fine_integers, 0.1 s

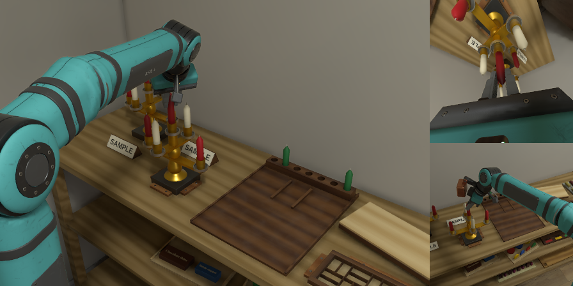R 603 337 260, 20 46 -87, -92 40 -1, 17. Camera -80 -537 782, 60 62 -51, 71 -70 -2
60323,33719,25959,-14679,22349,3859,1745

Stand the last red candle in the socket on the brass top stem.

60367,33681,24744,-14677,22389,3854,23
